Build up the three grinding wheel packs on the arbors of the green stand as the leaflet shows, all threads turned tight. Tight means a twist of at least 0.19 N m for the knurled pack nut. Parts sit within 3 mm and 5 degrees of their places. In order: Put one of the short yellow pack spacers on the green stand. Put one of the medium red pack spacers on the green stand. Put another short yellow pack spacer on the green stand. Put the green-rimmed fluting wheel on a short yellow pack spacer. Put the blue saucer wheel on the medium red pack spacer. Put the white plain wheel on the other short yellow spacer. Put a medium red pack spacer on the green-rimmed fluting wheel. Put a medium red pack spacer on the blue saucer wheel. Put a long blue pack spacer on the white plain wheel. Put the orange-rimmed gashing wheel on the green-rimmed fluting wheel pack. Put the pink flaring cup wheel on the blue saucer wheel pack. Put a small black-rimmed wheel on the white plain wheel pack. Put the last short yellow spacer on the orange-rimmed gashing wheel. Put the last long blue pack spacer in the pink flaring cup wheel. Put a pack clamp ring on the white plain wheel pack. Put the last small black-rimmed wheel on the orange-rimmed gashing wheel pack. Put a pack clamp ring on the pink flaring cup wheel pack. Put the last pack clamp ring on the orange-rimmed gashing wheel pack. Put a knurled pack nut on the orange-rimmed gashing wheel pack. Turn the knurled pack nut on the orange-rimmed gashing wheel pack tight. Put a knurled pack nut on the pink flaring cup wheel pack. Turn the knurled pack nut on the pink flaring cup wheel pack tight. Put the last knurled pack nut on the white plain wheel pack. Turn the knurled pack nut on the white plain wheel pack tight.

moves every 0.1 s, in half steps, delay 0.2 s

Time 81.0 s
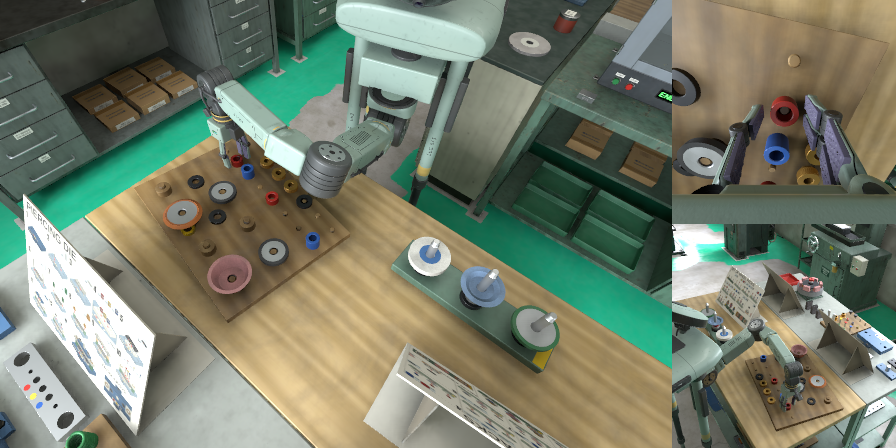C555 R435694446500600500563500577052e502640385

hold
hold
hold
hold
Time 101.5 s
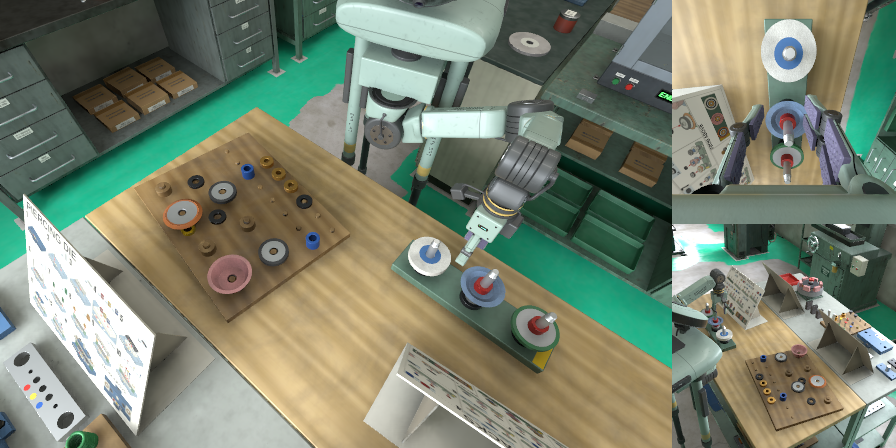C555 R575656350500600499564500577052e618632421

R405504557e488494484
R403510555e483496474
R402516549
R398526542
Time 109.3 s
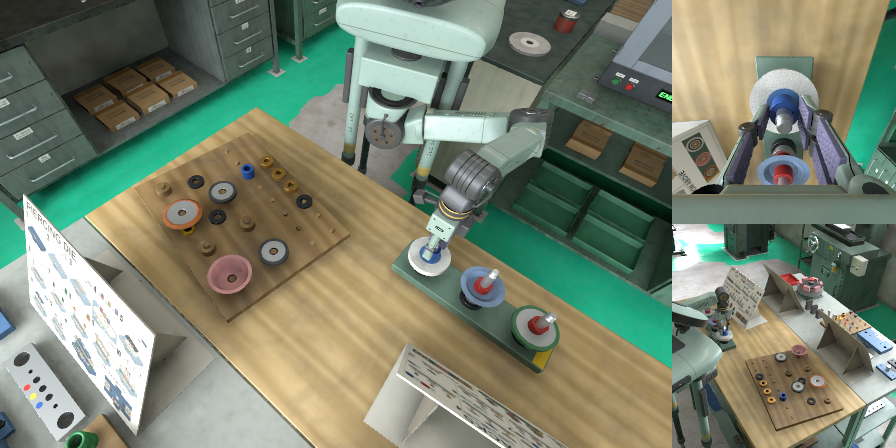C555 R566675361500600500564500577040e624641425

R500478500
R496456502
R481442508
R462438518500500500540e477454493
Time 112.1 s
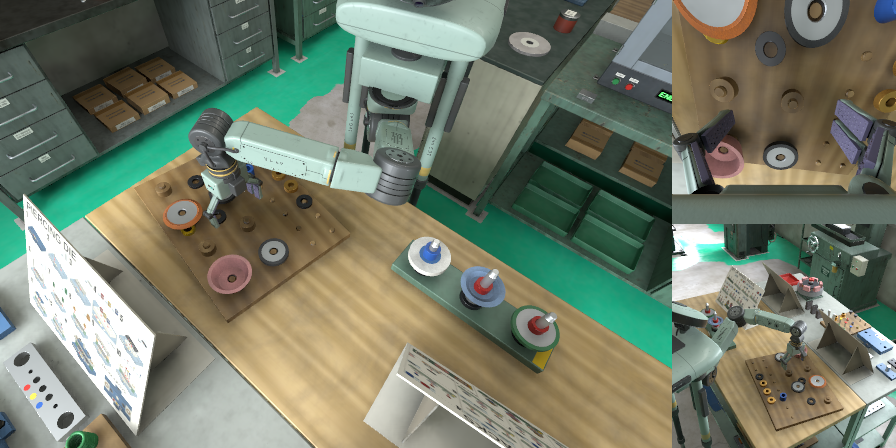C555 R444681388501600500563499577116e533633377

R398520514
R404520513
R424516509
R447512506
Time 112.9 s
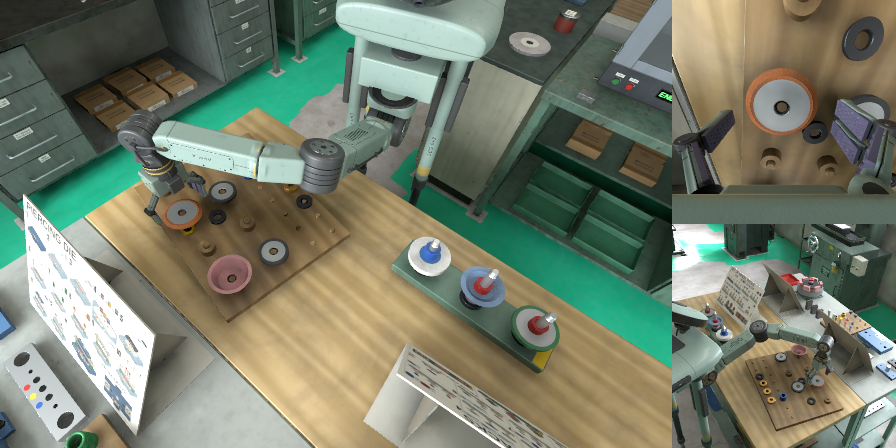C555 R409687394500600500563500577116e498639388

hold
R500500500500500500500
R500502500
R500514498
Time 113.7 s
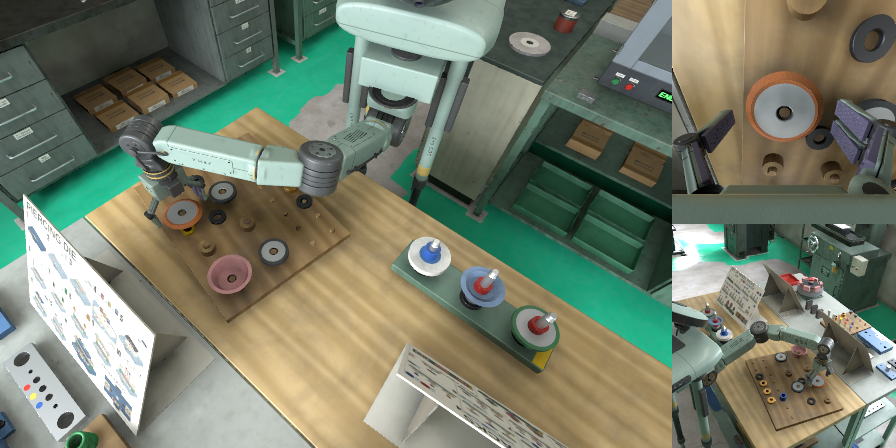C555 R409692394500600500564500577116e498641387

hold
hold
R500498500500500500470
hold
hold
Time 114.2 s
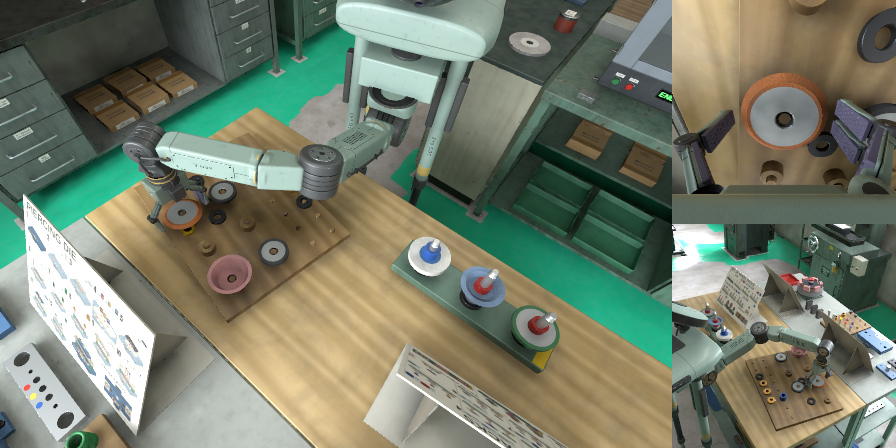C555 R409695394500600500564500577116e498643386

hold
hold
hold
hold
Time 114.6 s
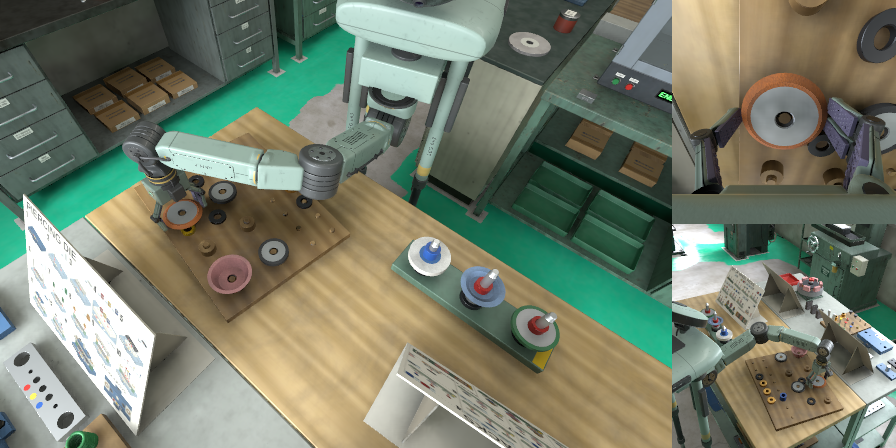C555 R409694394500600500564500577099e498642386

hold
hold
hold
R500478500
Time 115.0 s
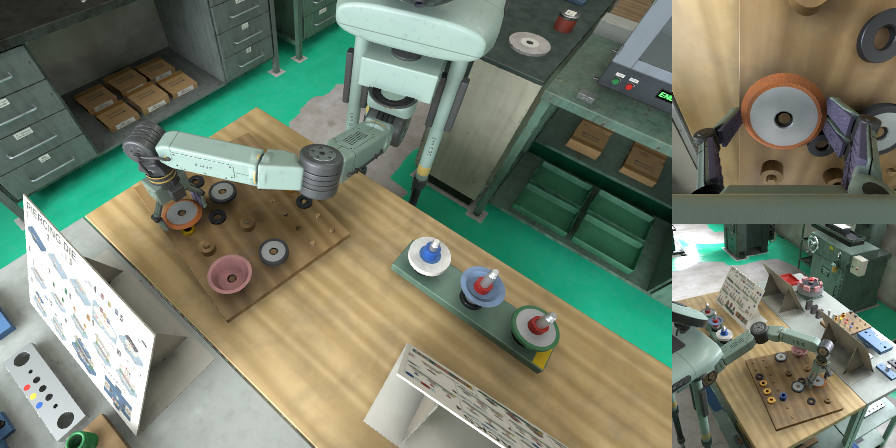C555 R409694394500600500564500577098e498642386

R504452498
R521432496
R541424493
R572440488
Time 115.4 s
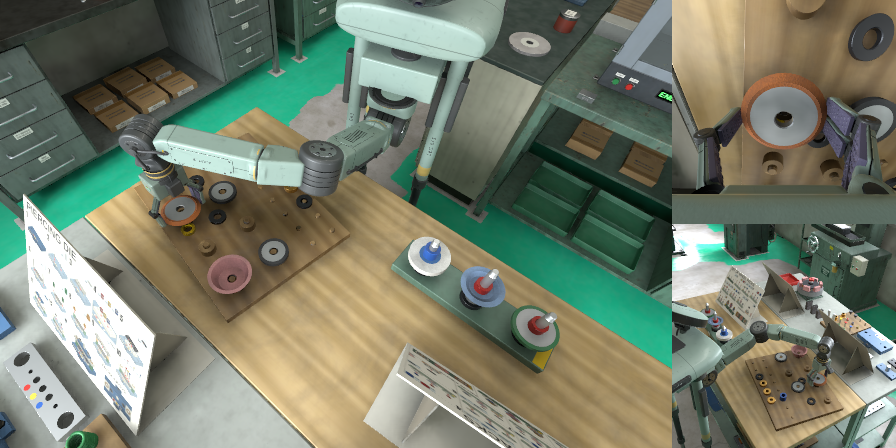C555 R410686393500600500564500577098e500638387

R596464487
R609478483
R613480483
R611482483
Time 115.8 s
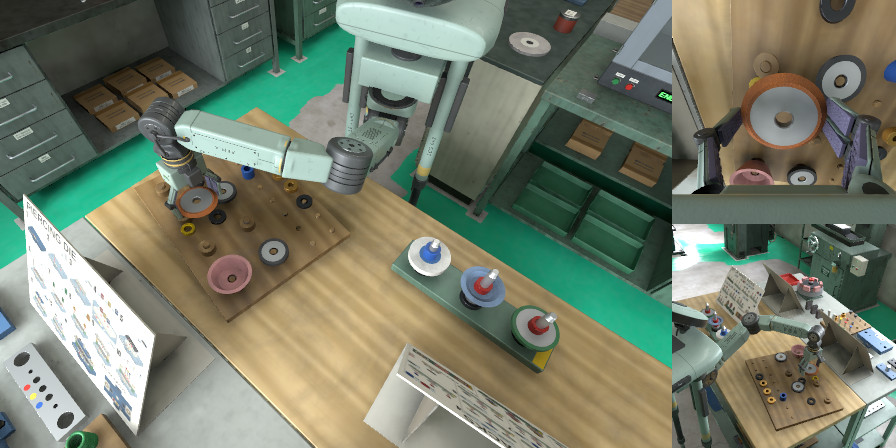C555 R426677391499600499564501577098e512633383

R609482485
R611482483
R613482483
R613482483
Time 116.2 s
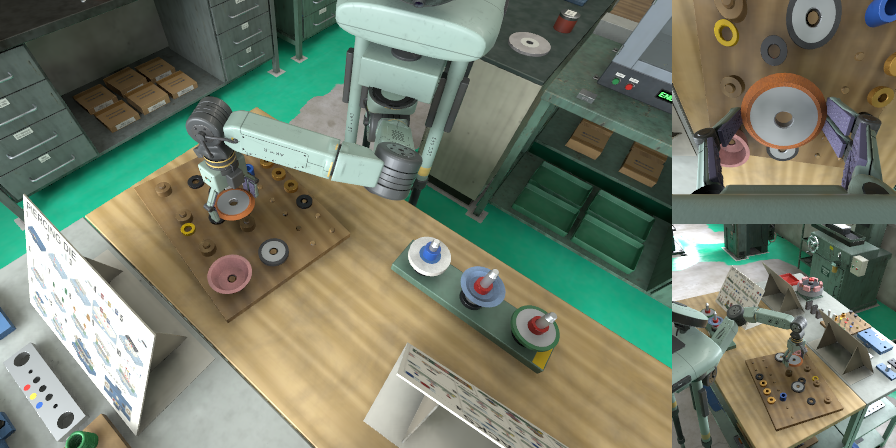C555 R450673387499600499564501577098e535630378

R613480483
R611480483
R611482483
R609482483
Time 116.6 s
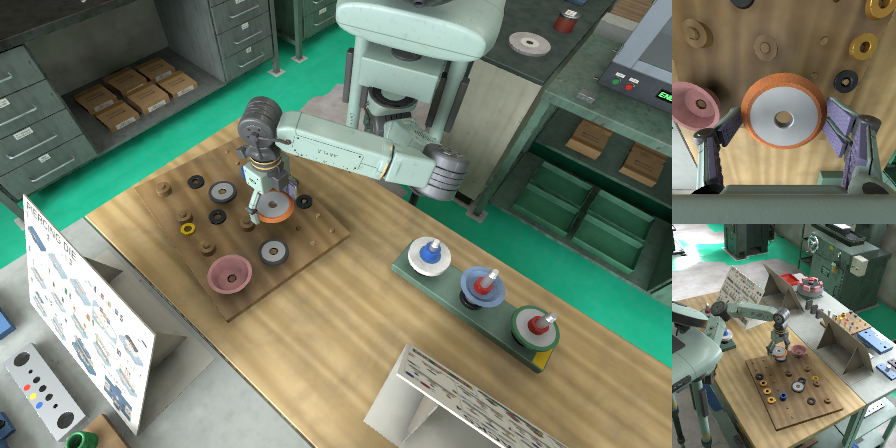C555 R474669383499600499564501577098e559631378

R611482483
R613480483e594514539
R611480483e594496558
R611480483e593490567
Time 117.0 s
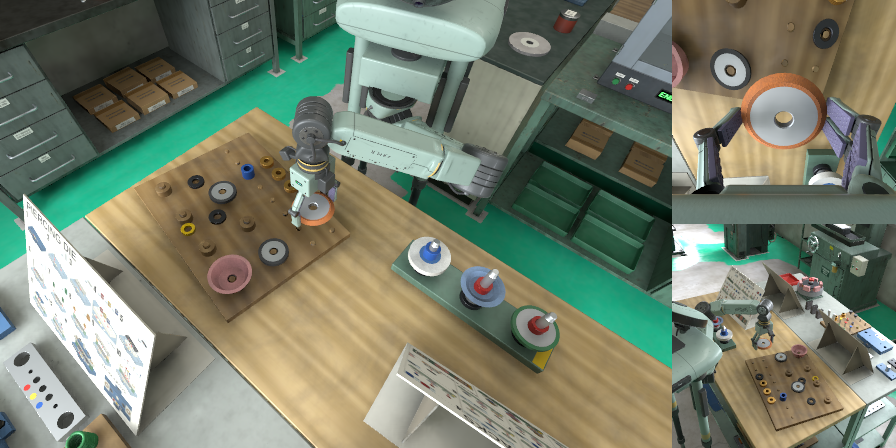C555 R498665379499600500564501577098e581634383

R609482483e586486575
R611484479e580494576
R608484477e567490579
R606484470e556494571
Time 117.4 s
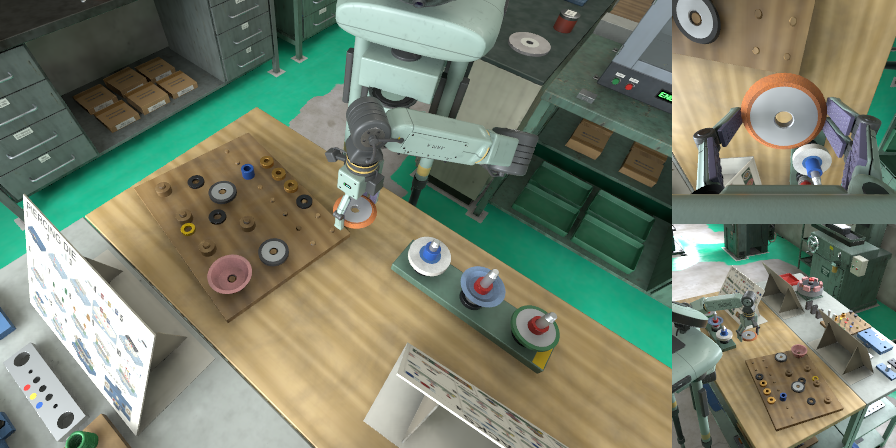C555 R525661375500600500564500577098e605633401

R607486462e548490570
R604490454e538500555
R599494449e527496546
R597496443e518490538
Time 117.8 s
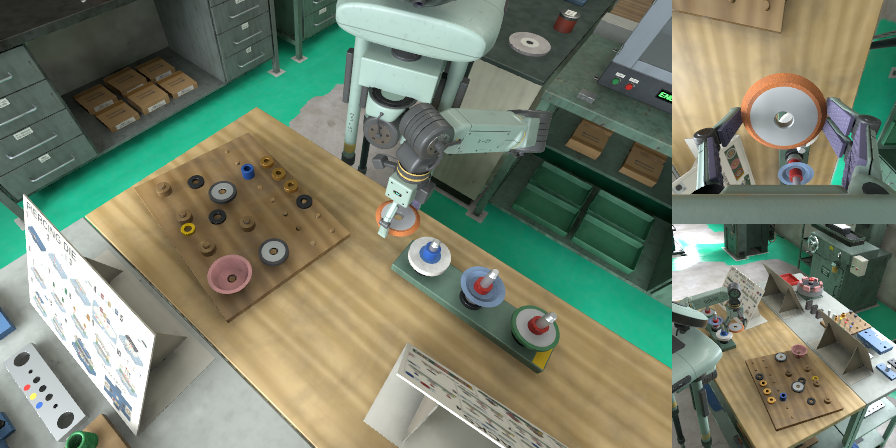C555 R548658367500600500564500577098e616632415

R598496437e511498524
R594498435e507512505
R592502435e502510496
R590500434e498500496
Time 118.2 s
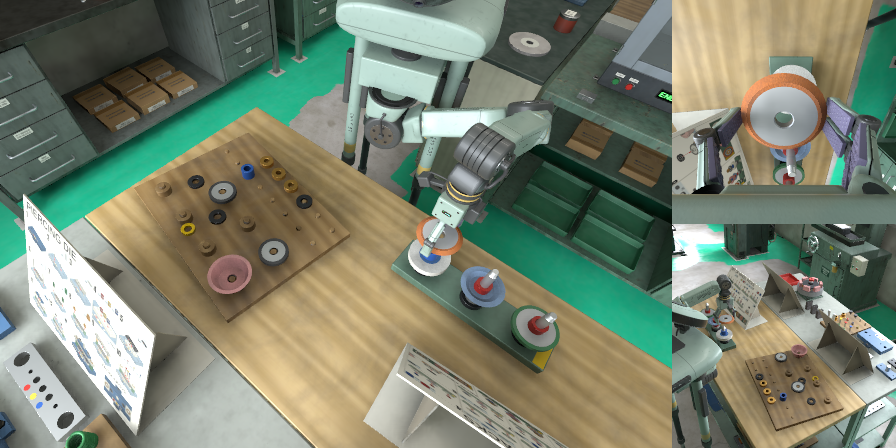C555 R566658356500600501564500577098e618632420

R592500435e491488495
R590500434e488490486
R592500435e485500474
R590500434e482504466
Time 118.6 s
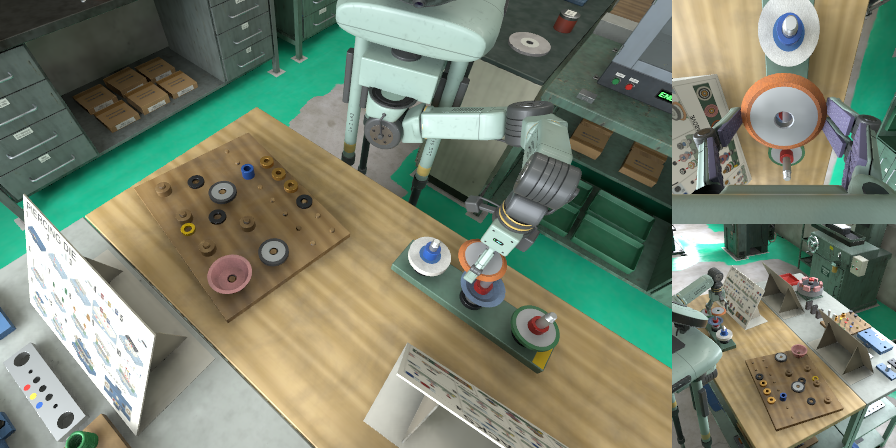C555 R586658342500600501564500577098e618632419

R591504432
R584514434
R578526437
R561526449
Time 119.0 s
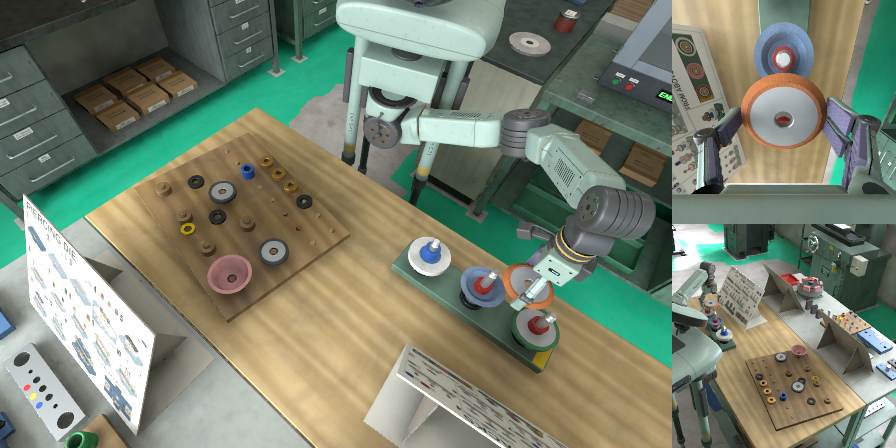C555 R606658328499600501564500577098e614633412

R538518466
R518510482
hold
hold
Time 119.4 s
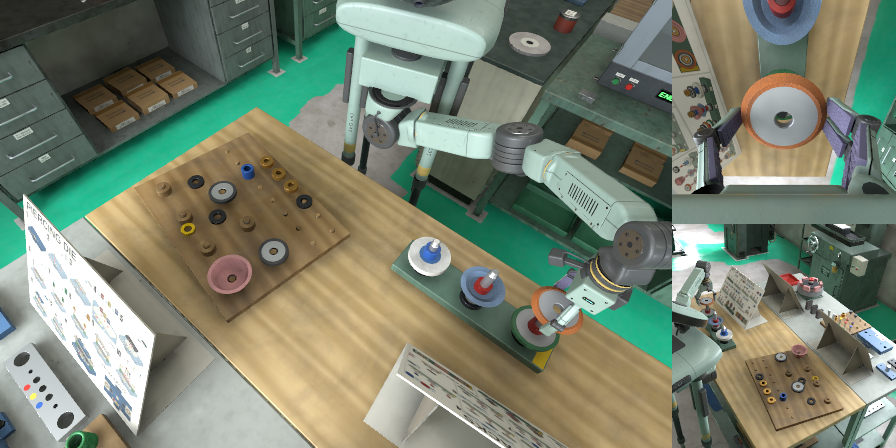C555 R617663319500600500564500577098e608635403

hold
R498510496
R498522496
R498528498
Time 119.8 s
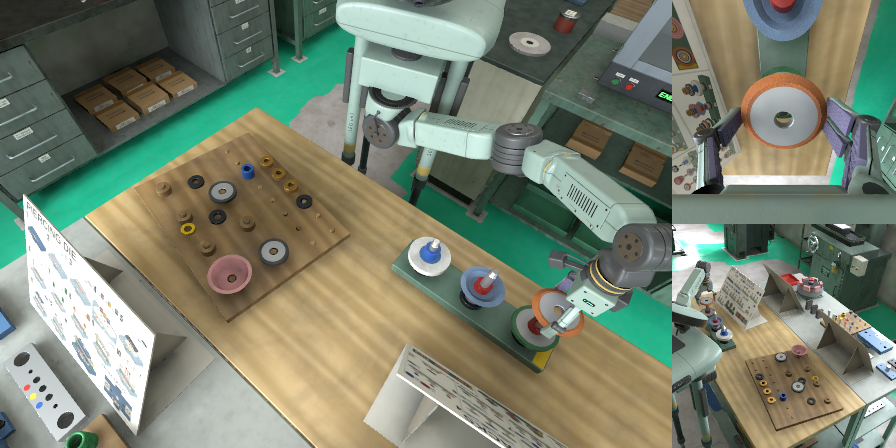C555 R618664319500600500564500577098e607635402

R500528500
R500538500500500502500
R500546500
R500542500
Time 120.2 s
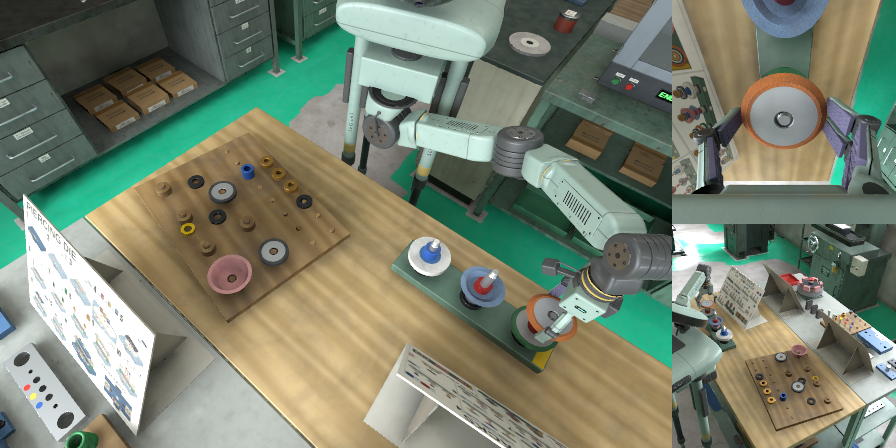C555 R617670318500600500564500577098e610638403

R500530500
R498514500
hold
hold
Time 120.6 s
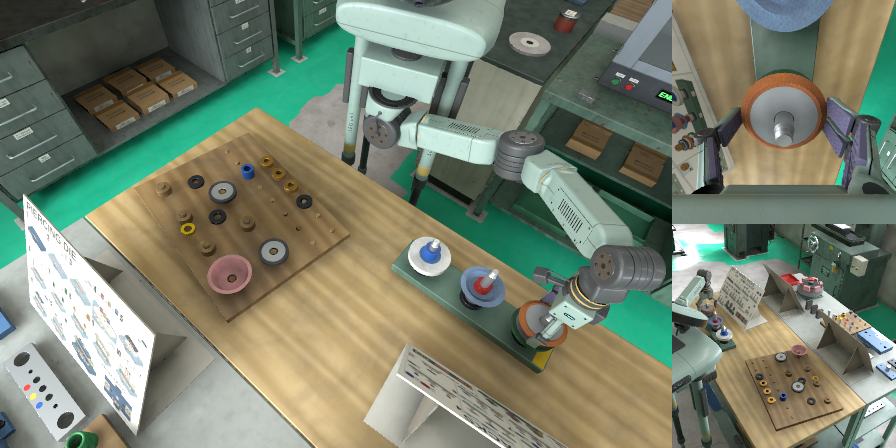C555 R617679318500600500564500577098e613643405

R500500500500500500514
hold
hold
hold
hold
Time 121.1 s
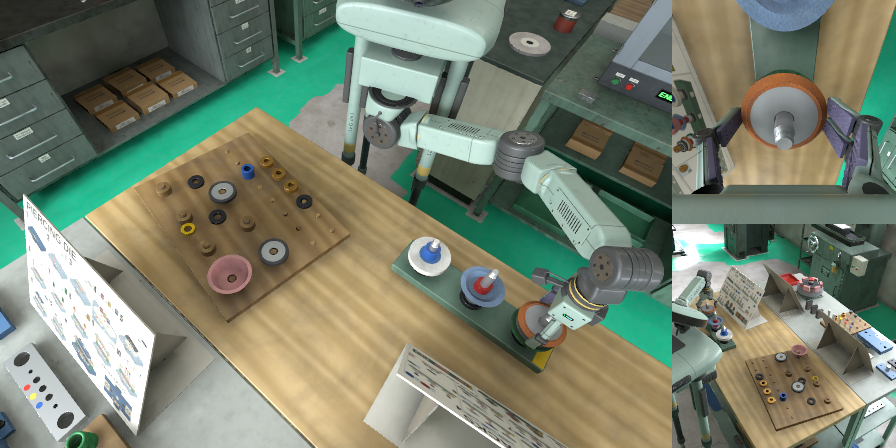C555 R617679318500600500564500577102e613643405

hold
R500496500
R500476500
R500454500
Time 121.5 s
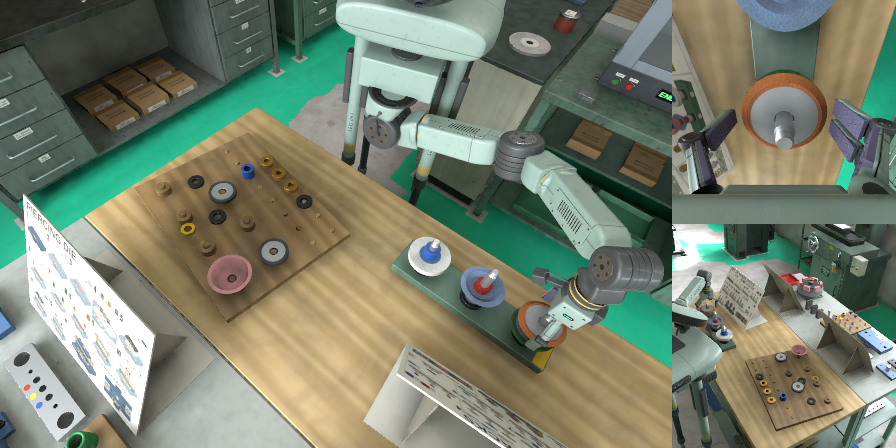C555 R617679318500600500564500577112e613643405

R500432500
R496418502
R480420514
R460432527500500500504
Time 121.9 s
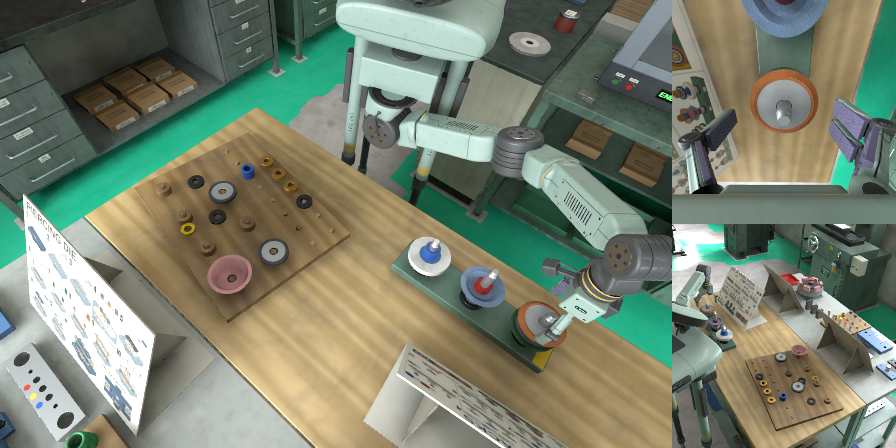C555 R618667318499600500564500577112e610639403

R438460545
R421488557
R412500564
R412500566
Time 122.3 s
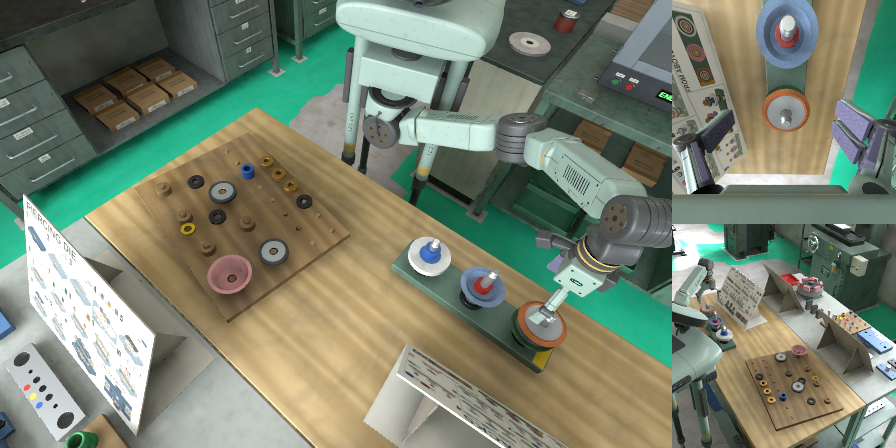C555 R607656325500600499564500577116e609631406

R410500566e522504533
R410500564e517508524
R408502564
R408502565
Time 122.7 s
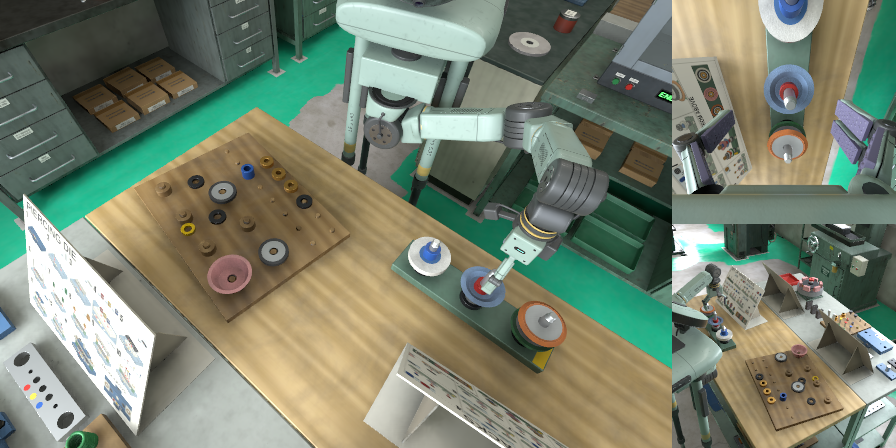C555 R588655339501600499564500577116e616631417

R407500567e503502504
R410500566
R410502562e495502489
R404504561e490498483
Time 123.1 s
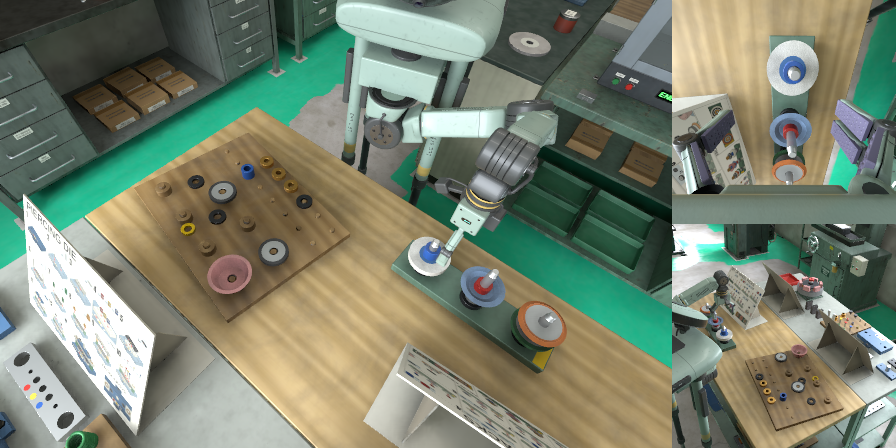C555 R568655354500600499564500577116e618631420

R401506551e481494472
R399510540e471494458
R392516525
R394520511
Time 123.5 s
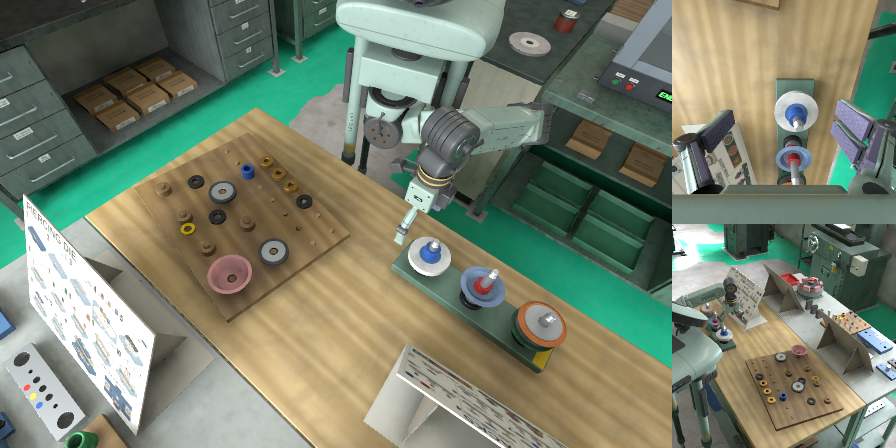C555 R548656365500600499564500577116e616630417

R394524497
R393526485
R394528477
R396530474e422516424
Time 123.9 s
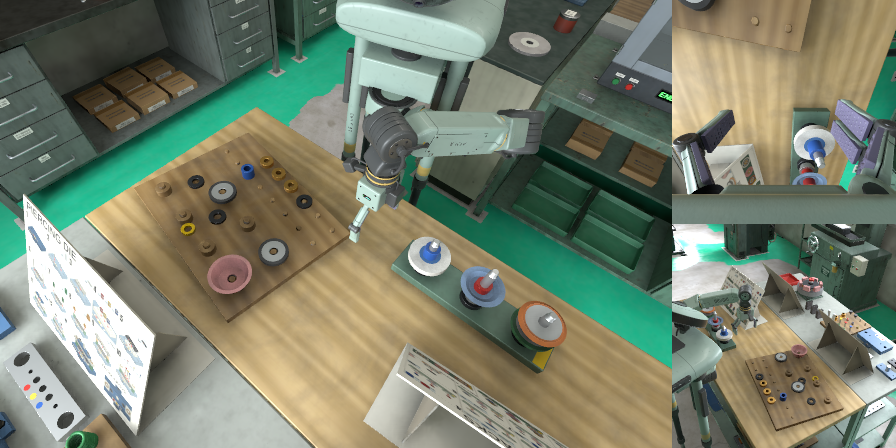C555 R525661367500600500564500577116e605626406

R397530472e418524426
R395532469
R395532469
R397530472
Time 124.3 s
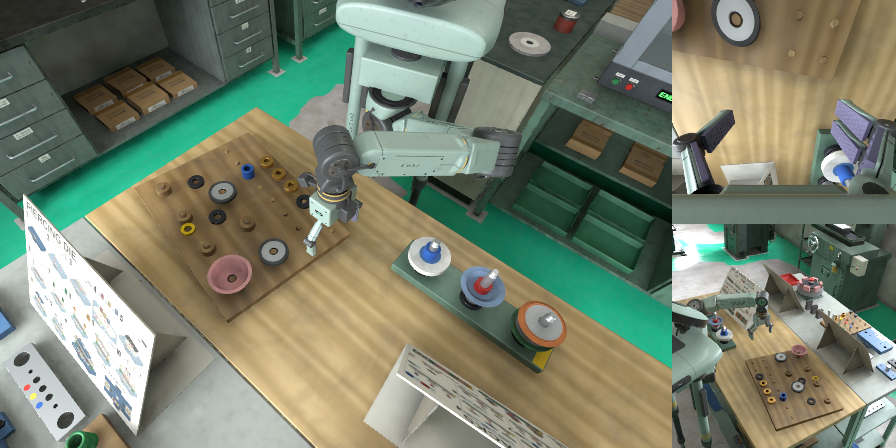C555 R500668361500600501564499577116e583628388

R395532471
R393532471
R395532469
R397532470
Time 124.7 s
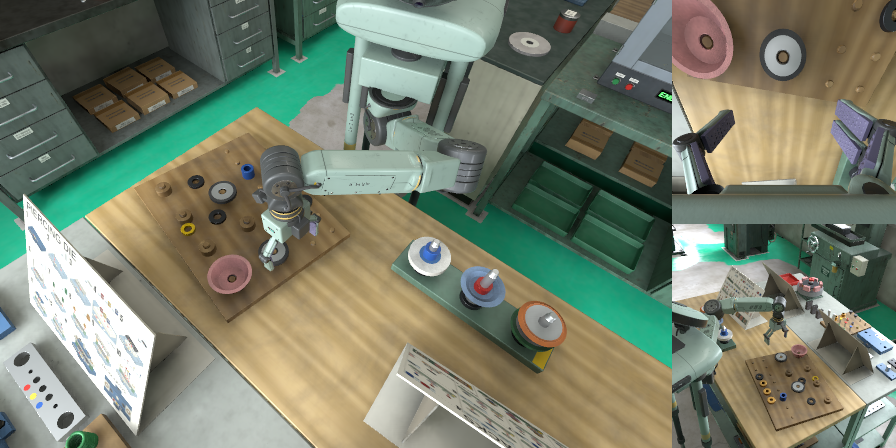C555 R480673356500600501564499577116e568629381

R399532470
R403530472
R422524479
R445518485
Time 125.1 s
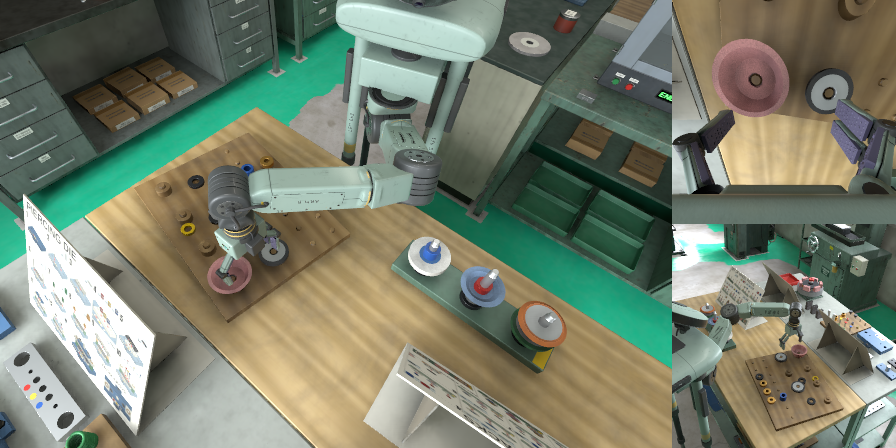C555 R459680350500600501564499577116e546633376

R471510490
R485506494
hold
R498502498
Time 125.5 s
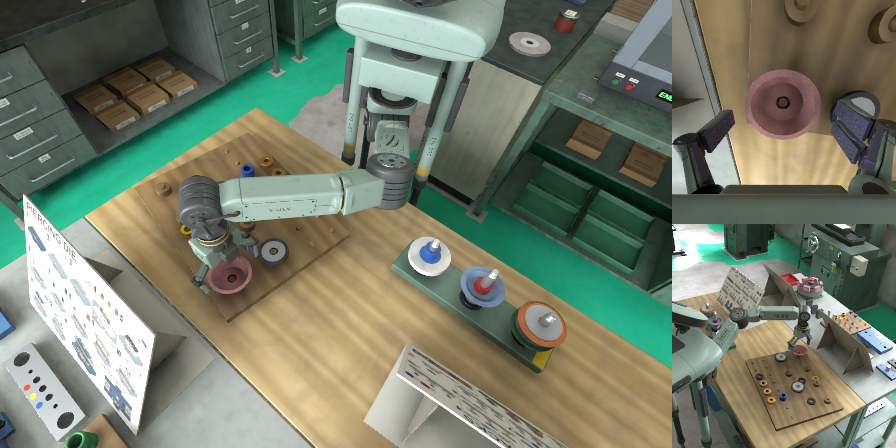C555 R449683347500600500564500577116e533636376

hold
hold
R500512502
R500522502500500498500
R500524502
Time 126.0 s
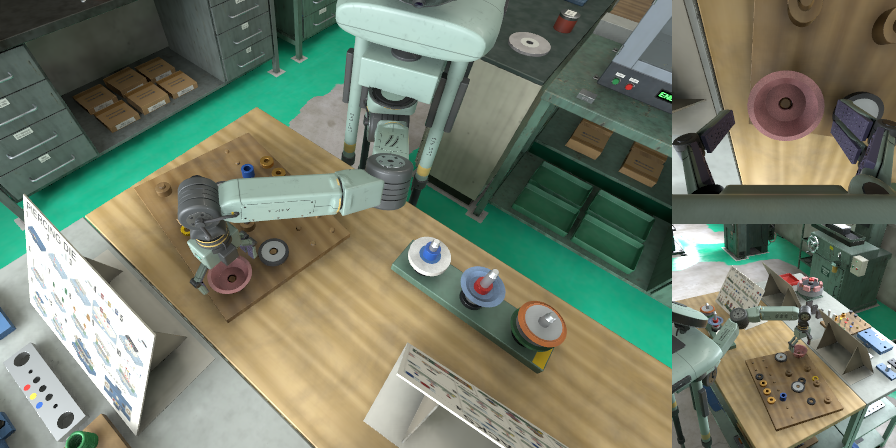C555 R448683347499600500564500577116e533636376

R500520502
R500512500
hold
hold
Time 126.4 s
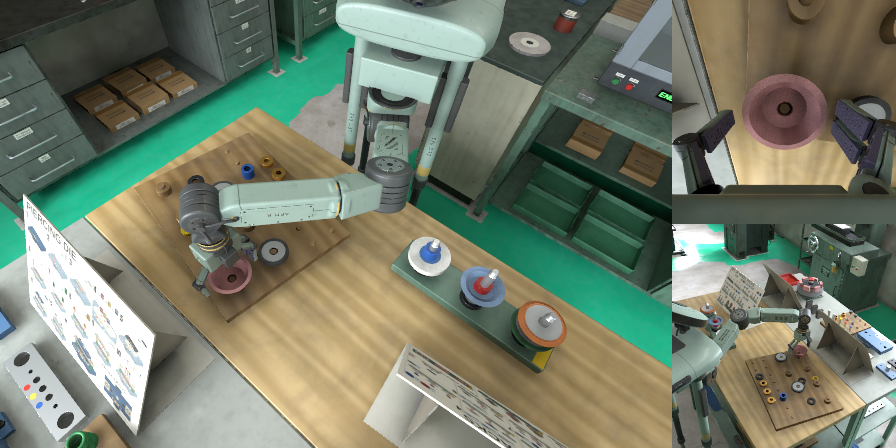C555 R448688347500600500564500577116e533638375

R500500500500500500470
hold
hold
hold
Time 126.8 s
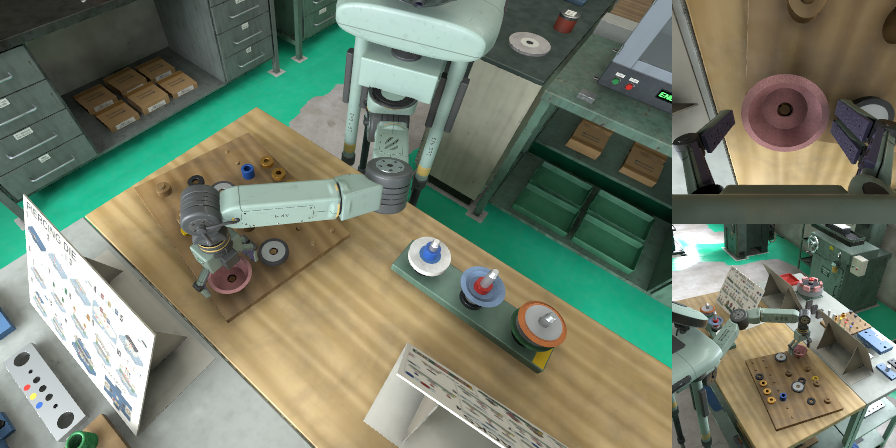C555 R448688347500600500564500577116e533638375

hold
R500500500
hold
hold
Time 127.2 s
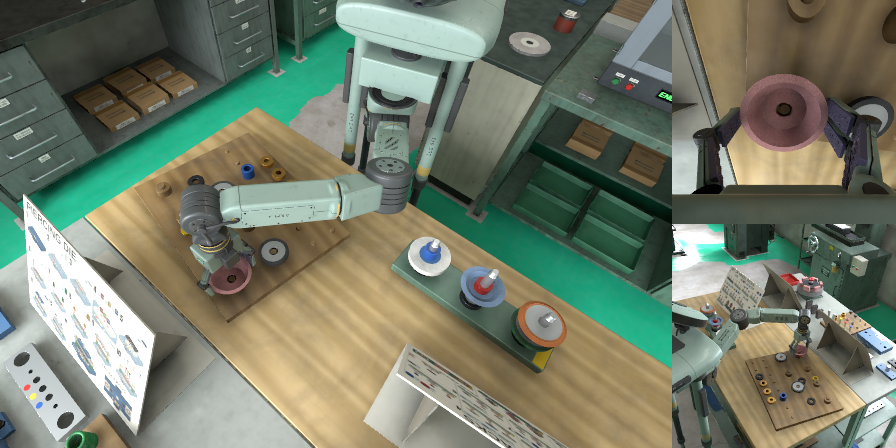C555 R448688347500600500564500577099e533638375

hold
hold
R500478500
R504452500
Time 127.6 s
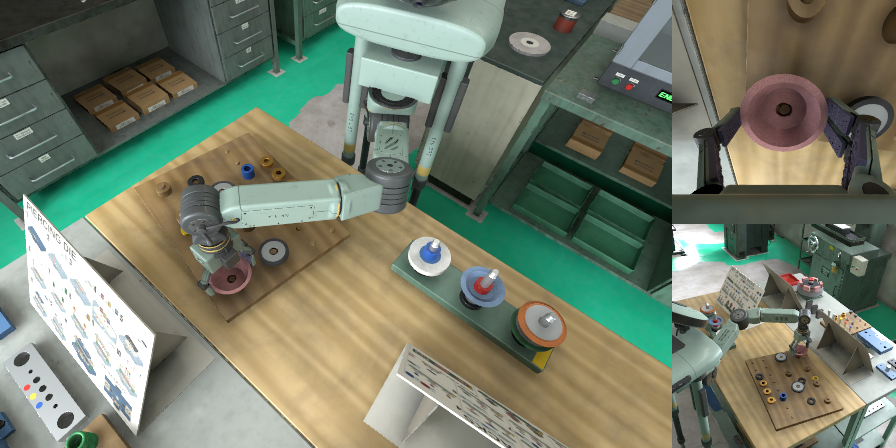C555 R448688347500600500564500577098e533638375

R519430506
R543424511
R572440519
R594462525
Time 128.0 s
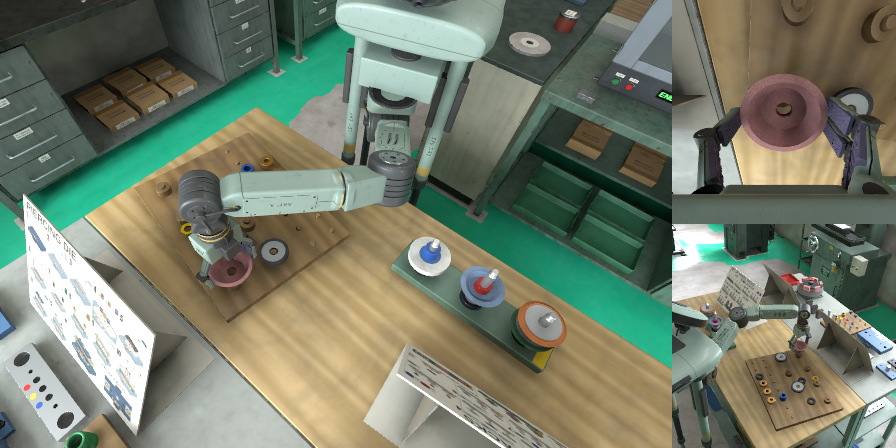C555 R453675348500600500564500577098e537632377

R605472529
R609474529
R605474529
R607476529
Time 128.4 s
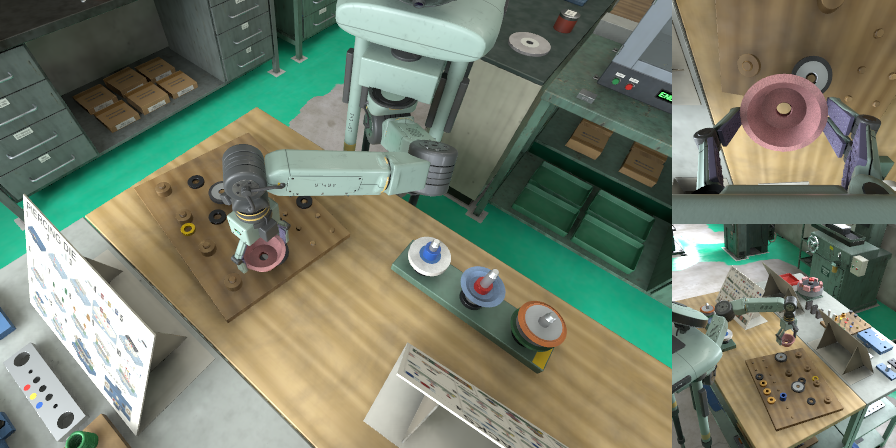C555 R471669353500600499564501577098e553628379

R609476531
R607474531
R605474529
R607476529e589502551
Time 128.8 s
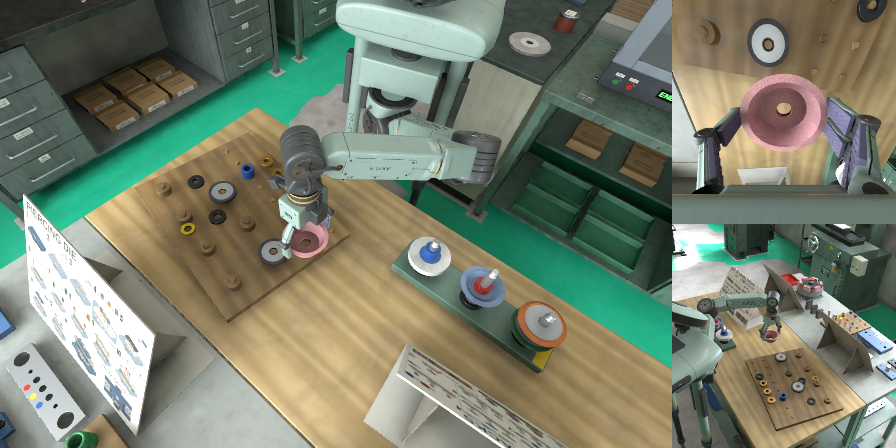C555 R494664360500600499564501577098e575626385

R606476527e582504554
R606476527e578510556
R610476523
R611478515
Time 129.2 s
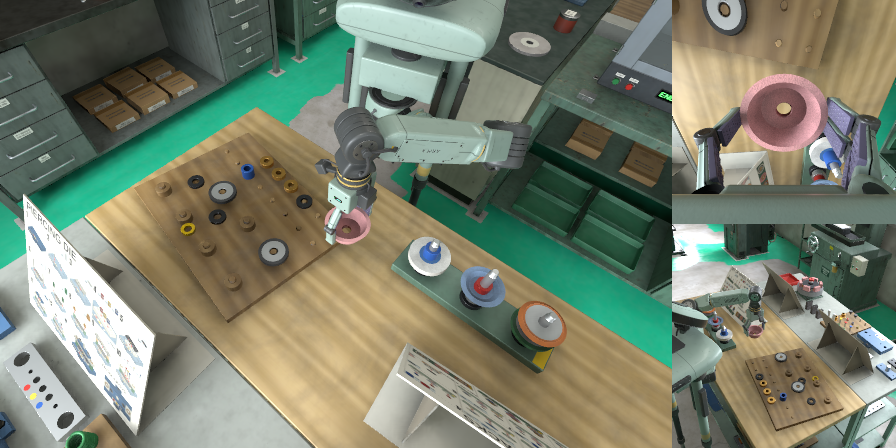C555 R520658366500600499564501577098e599627399

R611482501e563508566
R610486489e552496571
R608488475e541502557
R605492462e529506542
